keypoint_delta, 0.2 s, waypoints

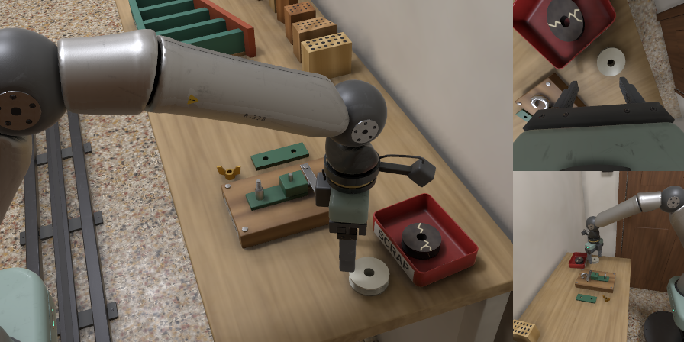R 79 658 559, 1 100 0, -18 0 -98, 78. Camera 1552, -5 68 73, 100 8 0

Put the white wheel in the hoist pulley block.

R512500486483500501514500498
